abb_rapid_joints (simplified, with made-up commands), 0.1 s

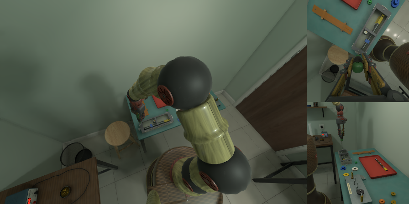R joints -29 4 36 105 -1 35 -106, 440 225 971, 1 0 -100, -70 -71 0, 31. Torso joints 266. Base. Camera 46 184 1745, 55 -8 -83, -15 -99 0
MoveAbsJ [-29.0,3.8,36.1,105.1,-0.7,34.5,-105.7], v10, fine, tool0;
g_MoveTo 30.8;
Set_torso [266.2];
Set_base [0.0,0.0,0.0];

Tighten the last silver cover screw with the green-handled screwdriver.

MoveAbsJ [-28.8,4.0,36.6,105.2,-0.4,33.1,-111.5], v30, fine, tool0;
g_MoveTo 1.5;
